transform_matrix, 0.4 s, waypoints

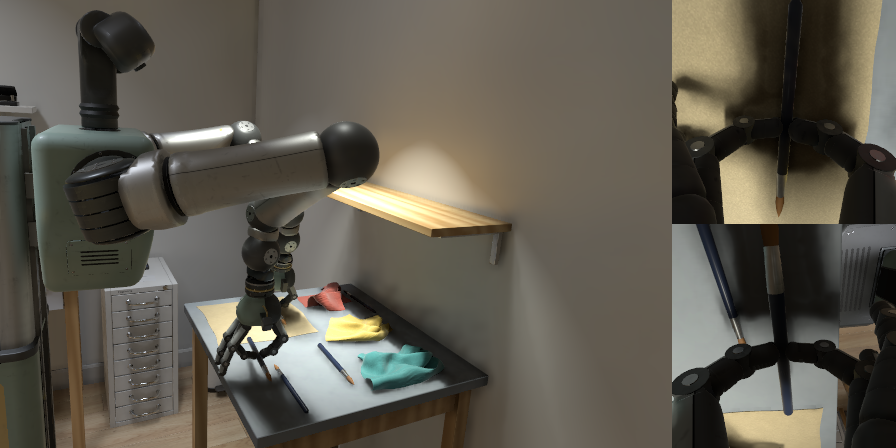R 338 -103 50, 0 0 -100, -100 2 0, 4, tips 0 -13 129, 23 77 145, 0 9 130, -23 77 145. L 470 205 20, 0 32 -95, 100 2 1, 4, tips 0 13 129, 23 -90 139, 0 -8 131, -23 -95 136. Base. Camera 72 -996 560, 42 88 -22, 91 -42 7
right matrix: -0.024 -1.000 0.002 0.338 -1.000 0.024 -0.002 -0.103 0.002 -0.002 -1.000 0.050; gripper: 0.004; thumb: 0.000 -0.013 0.129; index: 0.023 0.077 0.145; middle: 0.000 0.009 0.130; ring: -0.023 0.077 0.145
left matrix: -0.024 1.000 0.000 0.470 0.949 0.023 0.315 0.205 0.315 0.007 -0.949 0.020; gripper: 0.004; thumb: 0.000 0.013 0.129; index: 0.023 -0.090 0.139; middle: 0.000 -0.008 0.131; ring: -0.023 -0.095 0.136
base: 0.000 0.000 0.000

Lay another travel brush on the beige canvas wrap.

right matrix: -0.024 -1.000 0.002 0.338 -1.000 0.024 -0.001 -0.103 0.001 -0.002 -1.000 0.050; gripper: 0.000; thumb: 0.000 -0.010 0.127; index: 0.023 0.078 0.145; middle: 0.000 0.002 0.125; ring: -0.023 0.078 0.145
left matrix: -0.024 1.000 0.000 0.471 0.949 0.023 0.315 0.205 0.315 0.008 -0.949 0.010; gripper: 0.000; thumb: 0.000 0.010 0.127; middle: 0.000 -0.005 0.129; ring: -0.023 -0.096 0.135
